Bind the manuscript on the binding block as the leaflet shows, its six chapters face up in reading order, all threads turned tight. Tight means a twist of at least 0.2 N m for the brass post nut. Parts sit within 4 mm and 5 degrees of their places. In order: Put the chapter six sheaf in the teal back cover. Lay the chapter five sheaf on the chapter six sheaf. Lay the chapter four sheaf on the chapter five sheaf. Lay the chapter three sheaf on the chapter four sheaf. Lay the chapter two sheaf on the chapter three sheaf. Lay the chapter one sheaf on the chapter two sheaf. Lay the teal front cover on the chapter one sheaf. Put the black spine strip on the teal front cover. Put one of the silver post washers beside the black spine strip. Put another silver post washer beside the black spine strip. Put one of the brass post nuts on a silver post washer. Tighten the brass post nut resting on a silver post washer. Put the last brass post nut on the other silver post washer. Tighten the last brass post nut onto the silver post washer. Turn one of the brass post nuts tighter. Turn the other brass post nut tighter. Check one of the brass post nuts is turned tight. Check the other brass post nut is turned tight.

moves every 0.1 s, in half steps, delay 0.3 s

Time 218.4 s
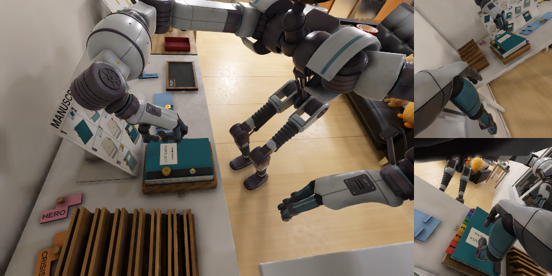C550 R477622347504600500599497514020t524530634i525586635m509554593e459566448 L574615295500600500599500512119t522514652i530370654m506370654e710554322

R498500528502462501500
R496500530502462501500
R496500530501462502500
R498500530501462502500e504470501
R498500528502460501500e514442498
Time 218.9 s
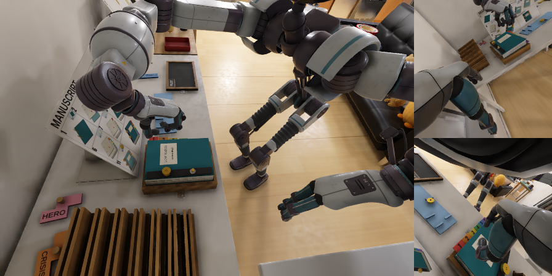C550 R476621355503600501587497548020t524530634i525586635m509554593e460564447 L574615295500600500599500512119t522514652i530370654m506370654e710554322

R496498528502460501500e514442498
R496496528500462500500e511448503
R496502530500462500500e510454505
R495496531501462502500e507464508
R496500530502462501500e505472511
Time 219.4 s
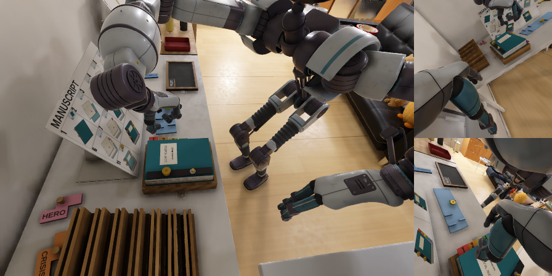C550 R475620363501600501564498577020t524530634i525586635m509554593e461555447 L574615295500600500599500512119t522514652i530370654m506370654e710554322

R496500528500462500500e509460510
R498498528500462500500e514450511
R498500530501462502500e516446512
R496506530501462502500e512460511
R496510530500462500500
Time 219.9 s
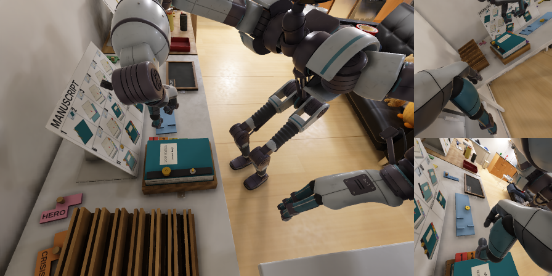C550 R474621371501600501533498594020t524530634i525586635m509554593e463544450 L574615295500600500599500512119t522514652i530370654m506370654e710554322

R496514530500464500500
R496512528500464500500
R496514528500462500500
R496514530501462502500
R496514530501462502500
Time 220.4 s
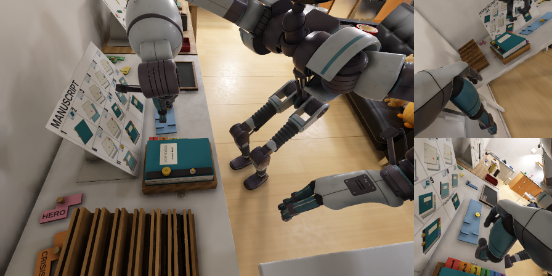C550 R473623380500600501498499600020t524530634i525586635m509554593e464536455 L574615295500600500599500512119t522514652i530370654m506370654e710554322

R496514530500462500500e495494531
R496514530500462500500e494494535
R498514530500462500500e494496535
R496516530500462500500e494496537
R496516530500464500500
